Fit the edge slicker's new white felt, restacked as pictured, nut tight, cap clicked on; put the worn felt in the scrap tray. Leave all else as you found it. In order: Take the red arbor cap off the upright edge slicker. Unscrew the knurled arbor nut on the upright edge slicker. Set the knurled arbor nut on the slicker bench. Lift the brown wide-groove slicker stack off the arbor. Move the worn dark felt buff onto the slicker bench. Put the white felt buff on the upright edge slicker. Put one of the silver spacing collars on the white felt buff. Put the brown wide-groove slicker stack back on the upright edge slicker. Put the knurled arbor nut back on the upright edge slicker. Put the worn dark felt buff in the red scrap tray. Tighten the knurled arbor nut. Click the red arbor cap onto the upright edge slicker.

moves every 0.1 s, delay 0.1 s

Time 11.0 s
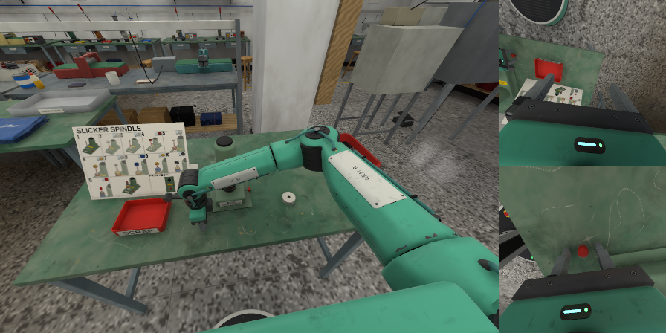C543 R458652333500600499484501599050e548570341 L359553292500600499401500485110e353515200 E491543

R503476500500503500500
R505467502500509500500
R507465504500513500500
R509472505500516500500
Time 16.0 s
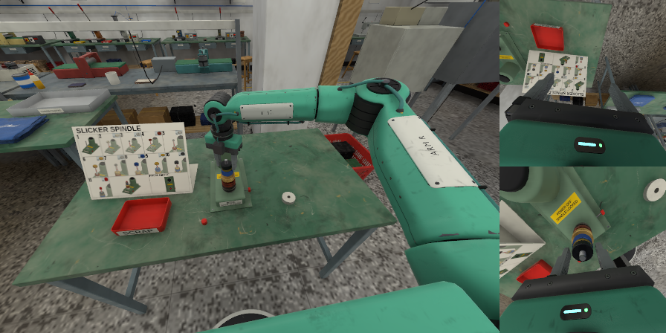C543 R480608365500600500594500466050e570542341 L357540305492591540400492497110e353519195 E491543

L502449520529509511500e498513490
L502444518531509513500e497516490
L501452519530509516500e494520495
L499474523525507517500
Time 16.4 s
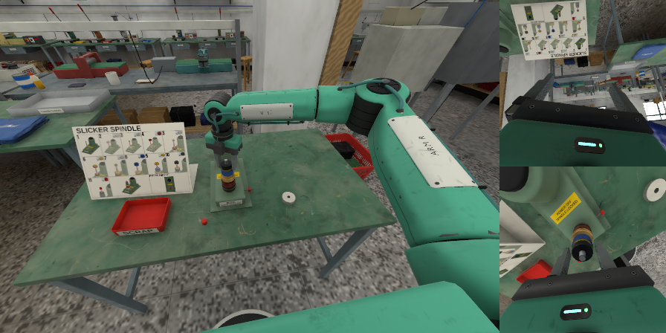C543 R480608365500600500594500466050e570542341 L357519314486563576403474504110e352524190 E491543

L500495527521505517500
L506504529518505516500
L516502528518508517500e488527515
L524496525520510519500e488529516
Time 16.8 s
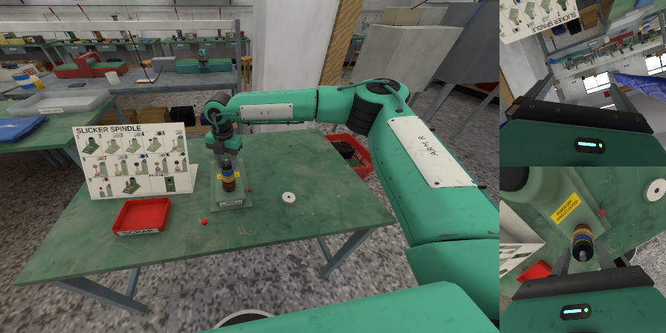C543 R480608365500600500594500466050e570542341 L358516326482533593413450501110e348535192 E491543

L528488520521511520500e490526516
L531482516522512522500e492521514
L536481512522514523500e493521517
L546483507522516524500
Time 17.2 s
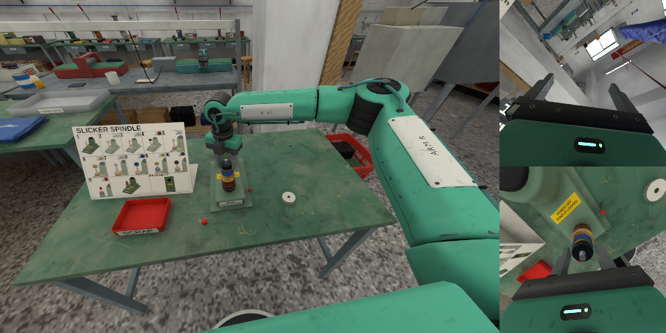C543 R480608365500600500594500466050e570542341 L370511335495498600432427495110e344545198 E491543

L554486502521517526500
L557489497520517527500
L560493492520518529500
L559500488519518529500
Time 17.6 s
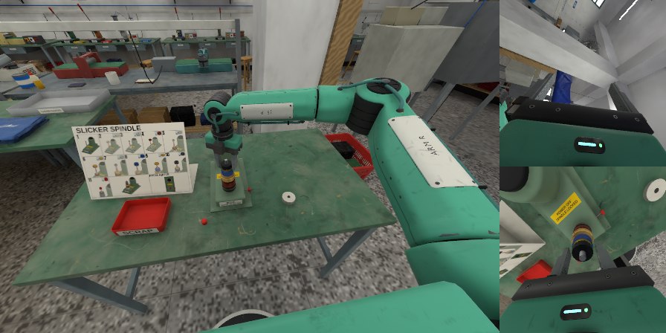C543 R480608365500600500594500466050e570542341 L393505335527471592462409483110e341552205 E491543

L558507485519518531500
L555512483518517533500
L549518483516516533500
L543525484514515534500e498507519
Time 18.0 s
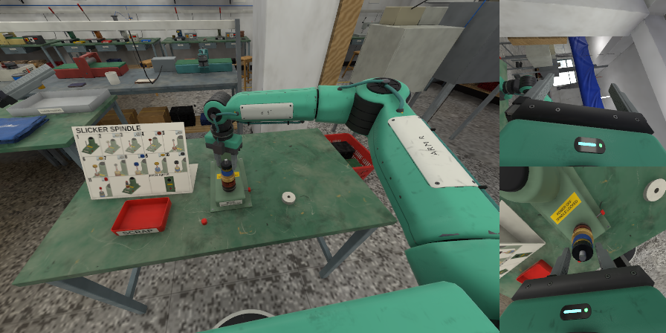C543 R480608364500600500594500466050e570542341 L417509329563470571499408462110e340557212 E491543

Re498500500 L536532486513514534500e499503517
Re497501500 L530539488512513534500e499501517
L523543491510511534500e499503519
L516545495507509534500e500502519
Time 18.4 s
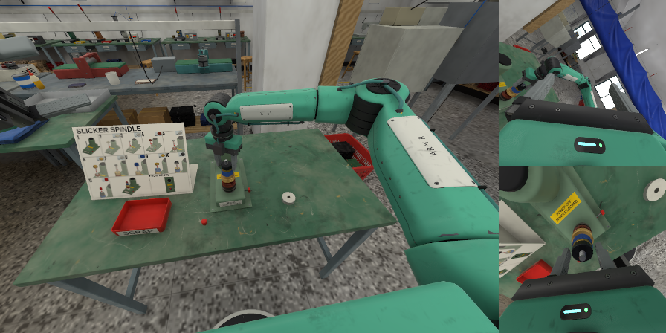C543 R480608364500600500594500466050e570542341 L431525323585496552533426442110e339559219 E491543

Re498500500 L509546498505508533500e500498517
L502543500505506532500e501496516
L496539501504505530500e500499515
L492536503503504528500e501497514
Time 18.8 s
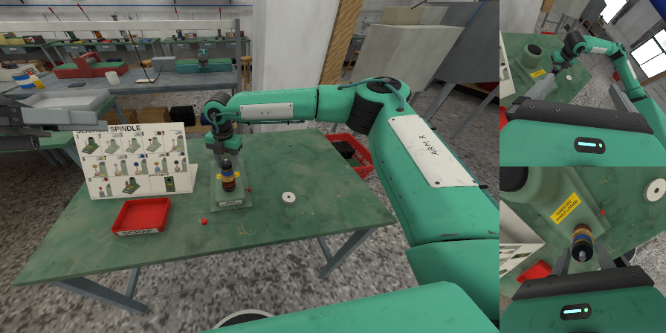C544 R480608364500600500594500466050e570541341 L434544323583533545556454431110e339559225 E491543

L488533504502502526500e501496513
L486528505501501524500e501496512
L485524505501501522500e501496512
L484518505501500519500
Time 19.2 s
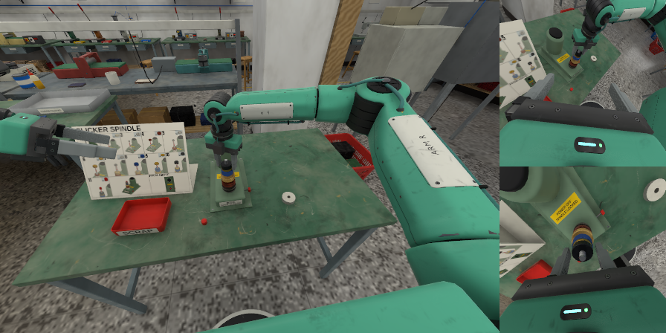C543 R480608364500600500594500466050e570541341 L428558325567560543566479428110e339557230 E491543

L485515504500500516500
L488511503500500513500
L490508502501499511500
L492505501501499509500
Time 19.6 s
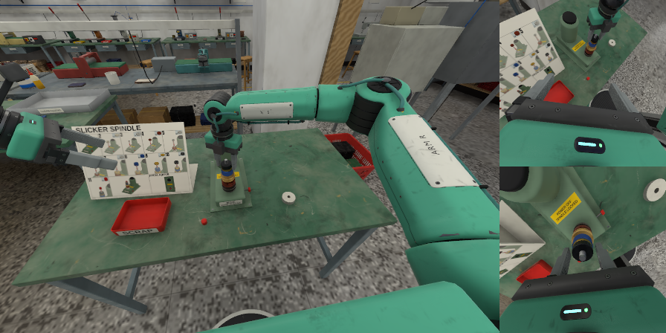C544 R480608364500600500594500466050e570541341 L421565327552573544568495427110e340556233 E491543

L496503500500500505500
L499501500500500502500
hold
hold
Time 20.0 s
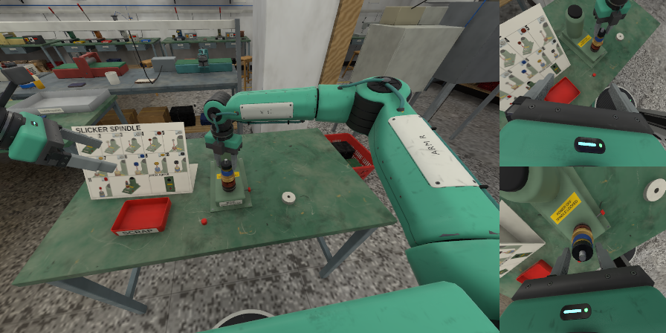C544 R480608364500600500594500466050e570541341 L419566328547576545569500428110e340556234 E491543

hold
hold
hold
L502498498
L503498498
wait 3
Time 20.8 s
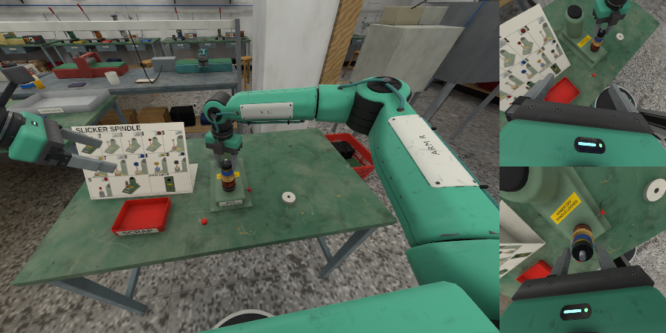C544 R480608364500600500594500466050e570541341 L419566327547576545569500428110e340556234 E491543

R501499499500500500460
R501499499500500500460
R501499499500500500460
R502499499500500500490
R502499499500497500490
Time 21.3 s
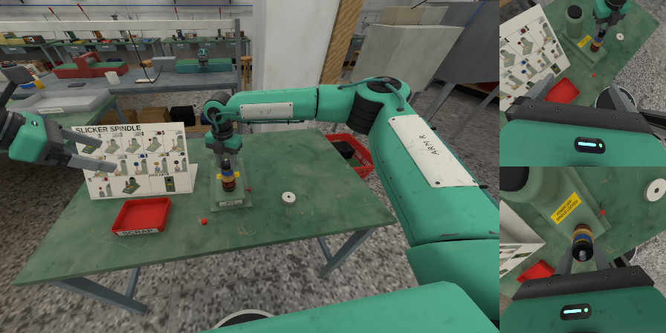C544 R480608364500600500594500466039e570541341 L419566327547576545569500428110e340556234 E491543

R502499499500489500490
R502499499500480500500
R502499499500473500500
R502499499500465501500
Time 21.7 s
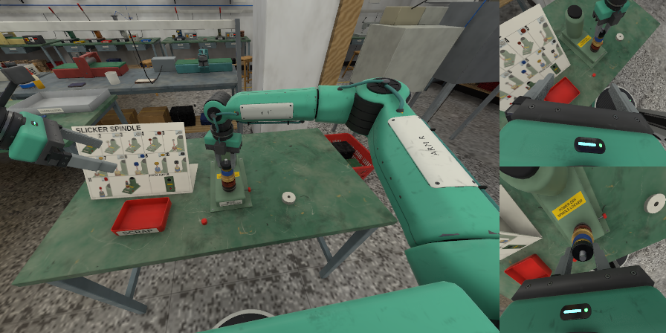C544 R480608364500600500599500487039e570542341 L419566327547576545569500428110e340556234 E491543

R502499499500455501500
R502499499500448500500
R502499499500445501500 L502498499
R502499499500444501500
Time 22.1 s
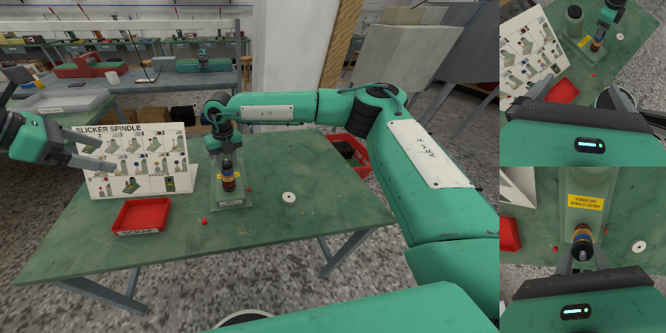C544 R480608364500600500585500553039e571545341 L420566327547576545569500428110e340556234 E491543

R502499499500444500500
R502499499500445500500
R502499499500444500500
R502499499500444500500
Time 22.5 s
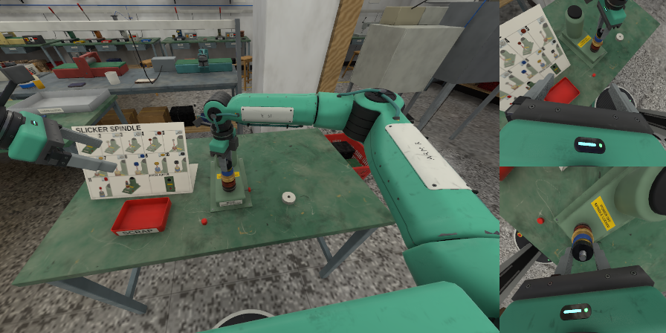C544 R480608364500600500517500598039e571547341 L420566327547576545569500428110e340556234 E491543

R502499499500444500500
R502499499500445500500e499501500
R502499499500445500500 Le500498500
R502499499500444500500
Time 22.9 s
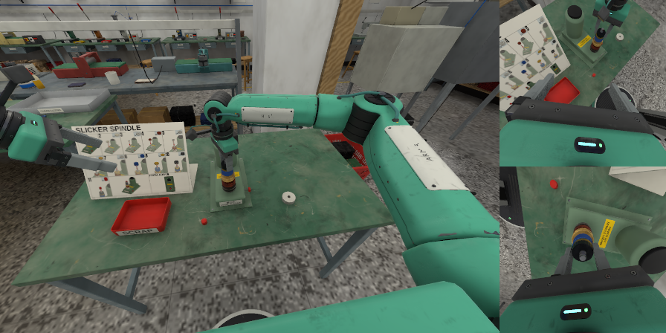C544 R480607364500600500439500579039e571549342 L420566327547576545569500428110e340556234 E491543

R502499499500444500500
R502499499500444500500
R502499499500444500500
R502499499500455500500
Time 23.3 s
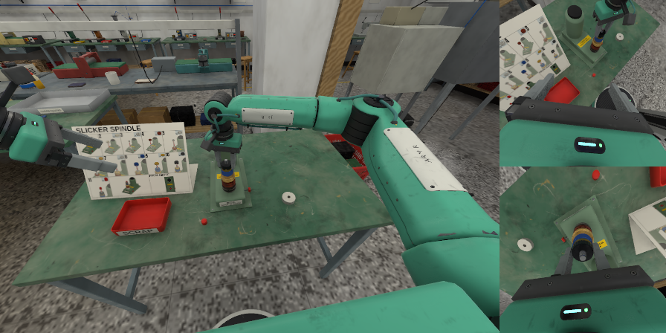C544 R480608364499600500400499508039e572551342 L420566327547576545569500428110e340555234 E491543

R502499499500476500500
hold
hold
R502499499500500500511 L501499499500500501466
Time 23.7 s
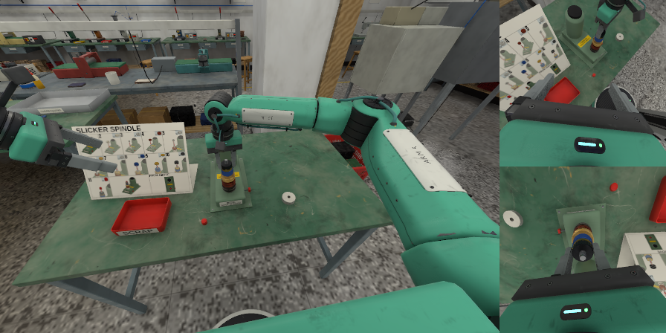C544 R480608364499600500403499477039e572552342 L420566327547576545569500428110e340555234 E491543

hold
L502499499500500500500
R501499499500501500500
R501499500
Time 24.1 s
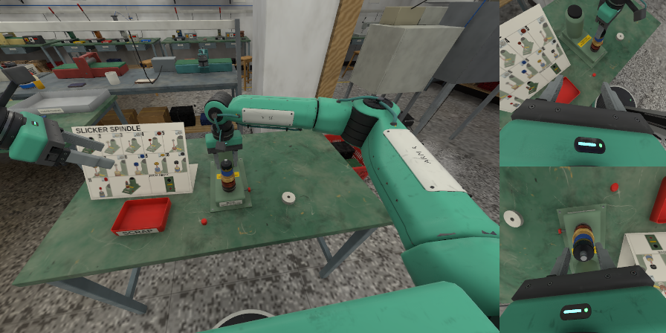C544 R480608364499600500403499476050e572552342 L419566327546577544569500428076e340555234 E491543

R503498504 L504505501
R506496508 L509513503500501499500
R507496499 L516524507501502499500
R508497487 L521535510502502499500
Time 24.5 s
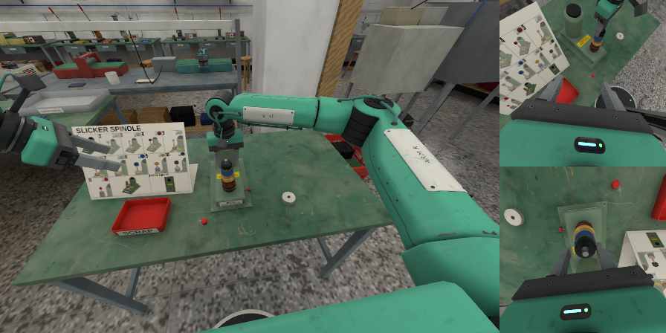C543 R481607366499600500403499477051e572552342 L422570329548576544568499427076e340556235 E491543

R512498481 L525541511502502498500
R516498482 L526542511502503498500
R522499490 L526543512502503498500e504509521
R526499500 L527544513502502499500
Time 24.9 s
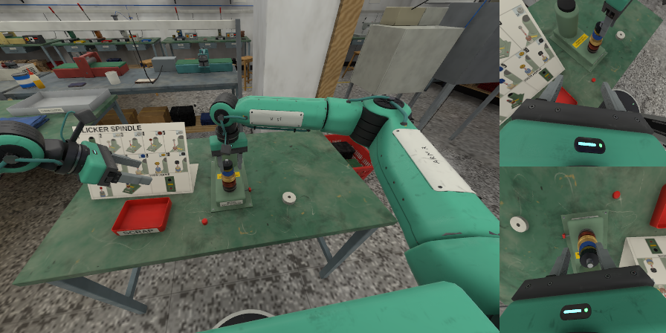C543 R485607359499600500403499477051e577551341 L432588334552573544565499424076e341560241 E491543

R524499510 L526544513502502499500
R517499515 L525544513502503498500
R507499520 L523544513502503498500
R499499522 L523544513502502498500
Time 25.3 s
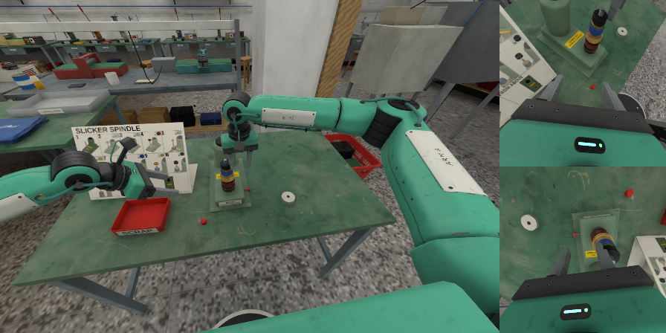C543 R493606363499600499403499476050e583551340 L442607340555571544562500422076e342566251 E491543

R493500521 L523544512502502498500
R490500518 L522541511502502498500
R484500511 L517530508501502499500e510515519
R479499503 L512520505501501499500e508509514
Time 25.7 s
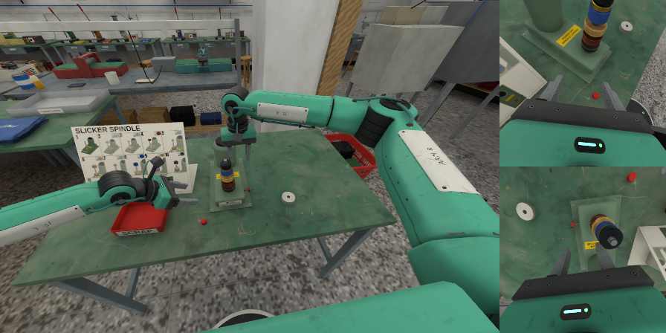C544 R490606372500600499403500477050e580552341 L452626345559568543559500419076e347575261 E491543

R478499494 L506509502
R480499487
R487499479
R496499473
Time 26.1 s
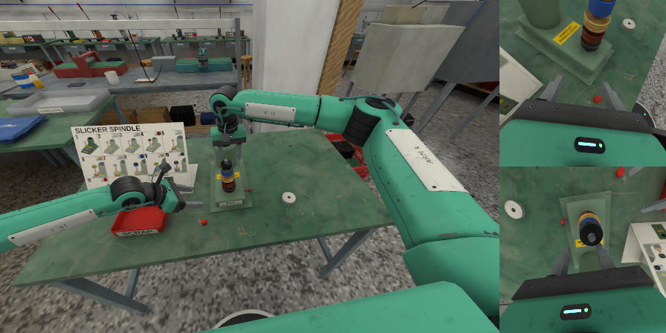C544 R482606370499600501402499478051e573551341 L454630345560567544559500419076e350578263 E491543

R506499473
R510499477
R515500483
R520500489
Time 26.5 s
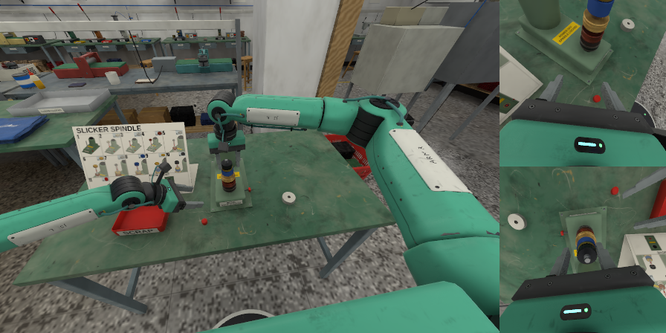C544 R483606361499600500403499477052e575551342 L455630346560567544559500419076e350578265 E491543

R525500498
R525500506e515496497
R518500514e509497498
R510500519
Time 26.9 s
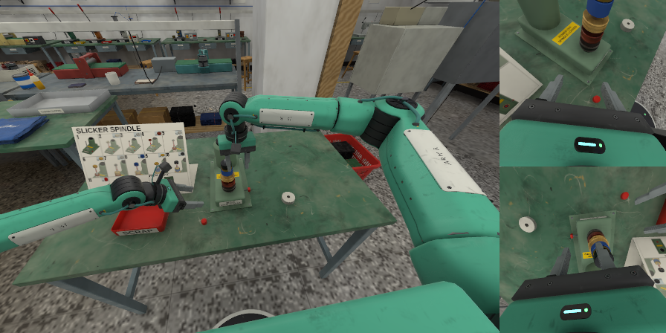C543 R491606361499600500403499476050e582551340 L454630346560567544559500419076e349578265 E491543

R502500522
R496500522
R490500518
R486499514
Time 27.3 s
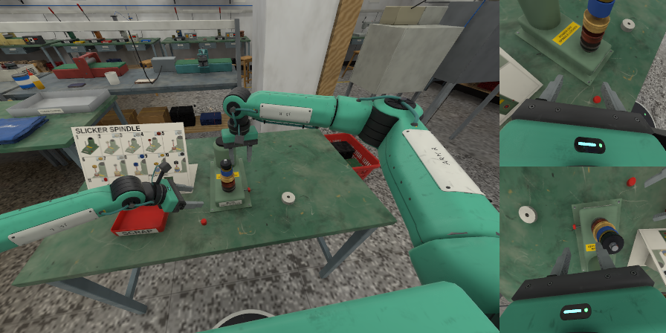C544 R492606370500600499403500477049e582551340 L454630346560567544559500419076e349578264 E491543

R481499506
R478499497
R480499488
R484499481
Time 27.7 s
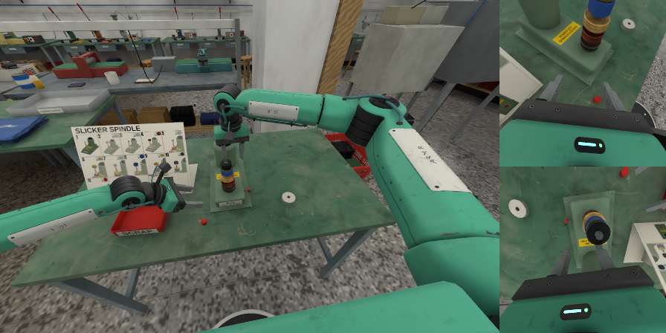C544 R484606372500600500402500478050e574551341 L454630346560567544559500419076e349578264 E491543

R493499475
R503499472
R510499476
R513500480
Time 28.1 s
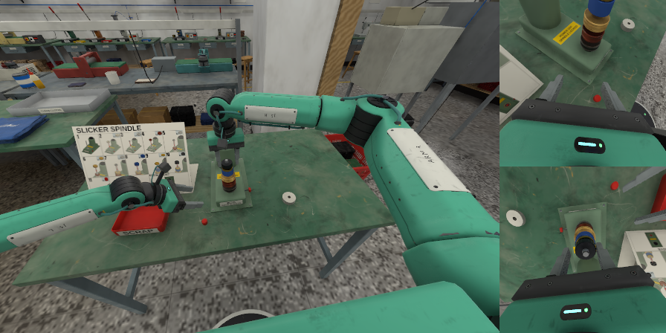C544 R482606364499600501403499478051e573551342 L454630346560567544559500419076e350578264 E491543

R519500488
R524500495
R525500505
R522500513
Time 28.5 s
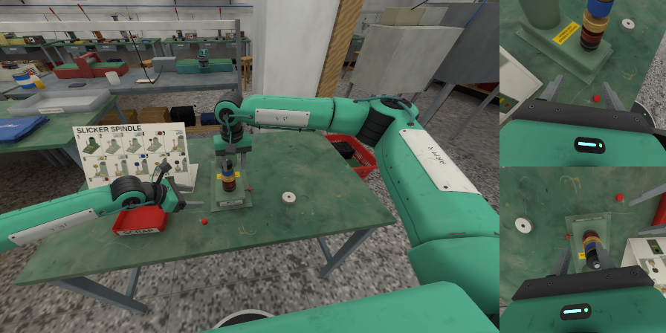C543 R488606359499600500403499476051e580551341 L454630346560567544559500419076e350578265 E491543

R513500518
R504500522
R496501522
R492501520
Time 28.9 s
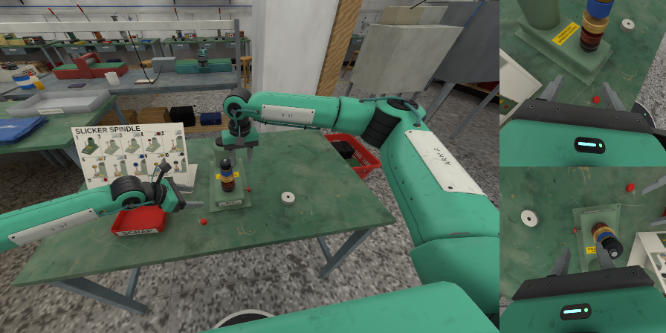C544 R492606367499600499403499477050e583551340 L454630346560567544559500419076e349578265 E491543

R488499514
R482499507
R479499499
R479499492
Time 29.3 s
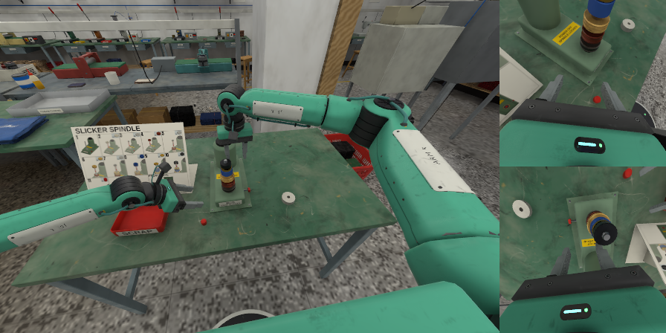C544 R487606373500600500403500477050e577552341 L454630346560567544559500419076e349578264 E491543

R484499483
R491499477e495496500
R498499474e498496500
R502499477
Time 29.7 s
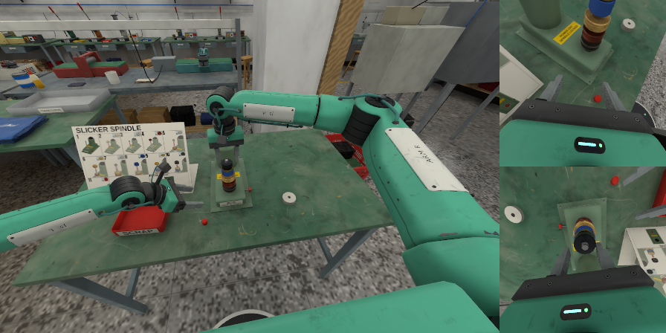C544 R481606367500600500403500478050e572551341 L454630346560567544559500419076e350578264 E491543

R499500489
R497502503
R497502505
hold
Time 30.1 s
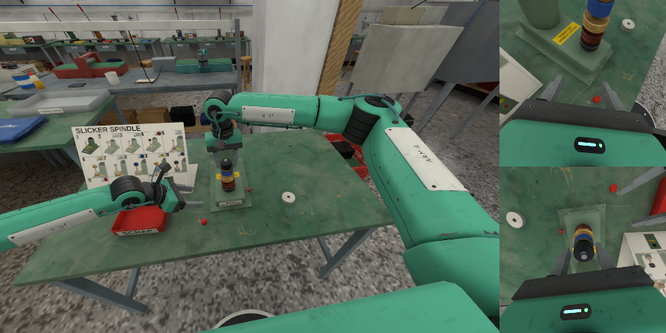C544 R480606364500600500403500477050e572550342 L454630346560567544559500419076e349578264 E491543

hold
hold
R501499499500517500500 L501499499
R501499500500534500500
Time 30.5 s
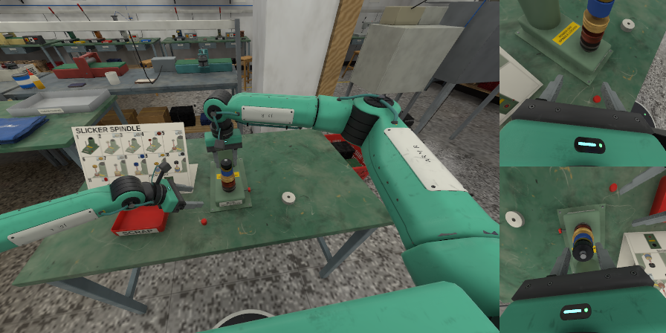C544 R480606364500600500402500480050e571551342 L454630346560567544559500419076e349578264 E491543

R501499500500541500500
R501499499500542500500
R501499498500541500500
R501499499500538500500
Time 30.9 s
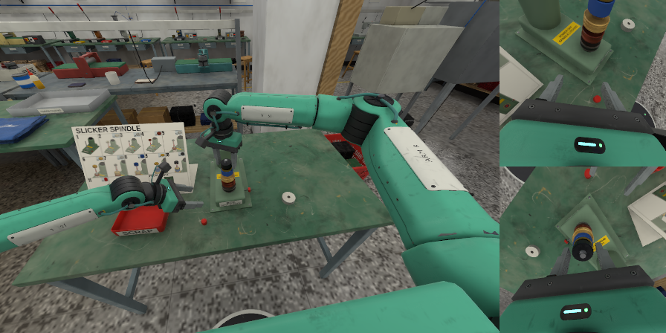C544 R480606364500600500408500540050e571550342 L454630346560567544559500419076e349578264 E491543

R501499499501524500500
hold
hold
hold
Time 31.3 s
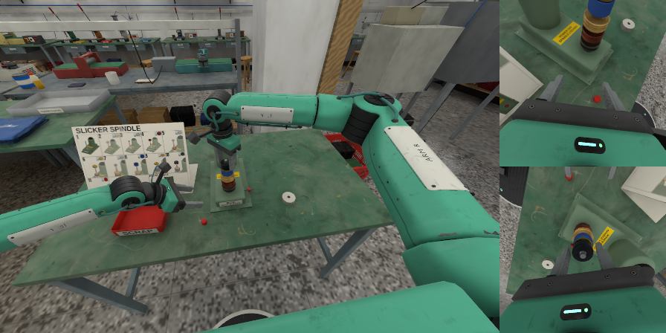C544 R480606364500600500424500564050e571549342 L454630346560567544559500419076e349578264 E491543

R501499499500500500460
R501499499500500500460
R501499499500500501460
R502499499500500501490
R502499499500489500490
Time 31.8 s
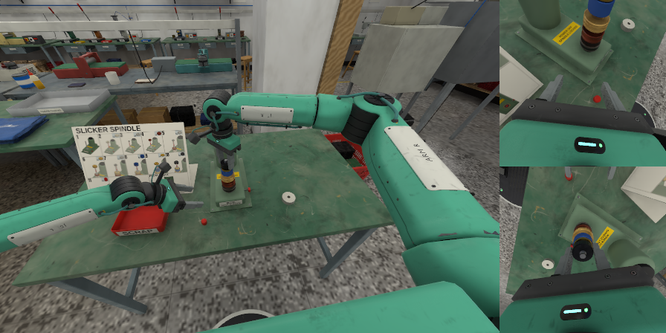C544 R480606364500600500424500565039e571549341 L454630346560567544559500419076e349578264 E491543

R501499499500469500490
R501499499500455500500
R502499499500451500500
R502499499500451500500e499500500
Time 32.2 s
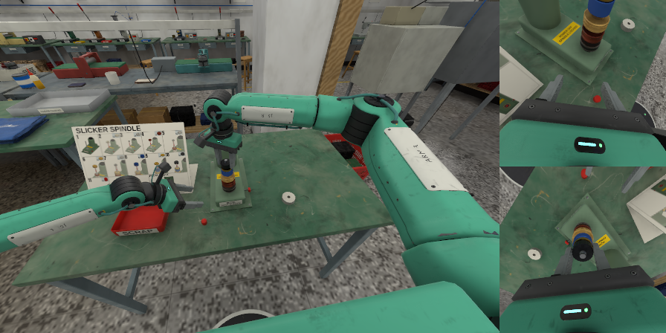C544 R480606364499600500404499530039e571551342 L454630346560567544559500419076e349578264 E491543

R501499499500450500500
R501499499500450500500
R501499499500450500500
R502499499500451500500
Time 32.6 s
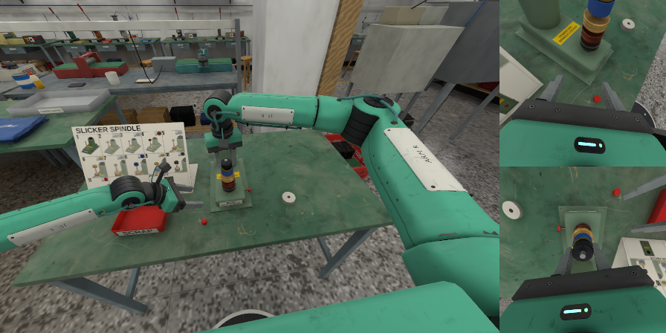C544 R480606364499600500410499457039e571551342 L454630346560567544559500419076e349578264 E491543

R501499499500450500500
R501498499500462500500
R501497499500482500500
hold
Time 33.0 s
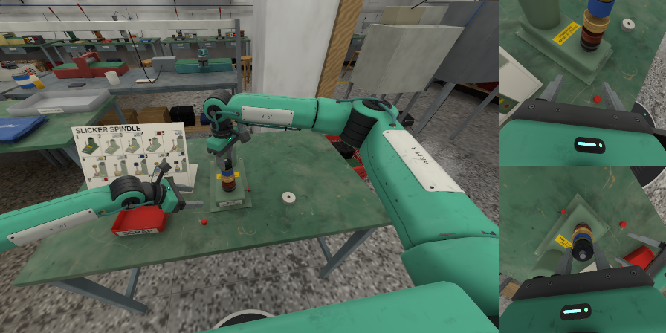C544 R480606364500600499457499410039e571553342 L454630346560567544559500419076e349578264 E491543

R501497499
hold
hold
hold
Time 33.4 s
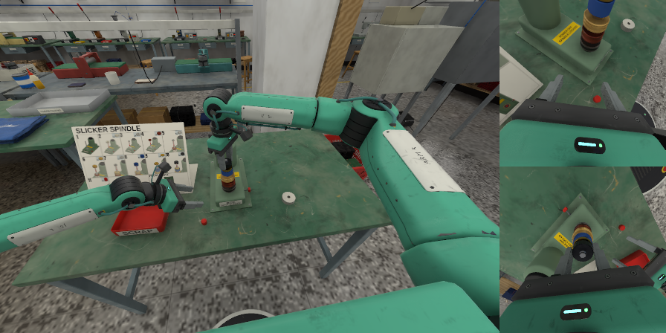C544 R480606364500600499461499408039e571552342 L454630346560567544559500419076e349578264 E491543

R501491499
R501482499
R502474499
R504472500 L502498499
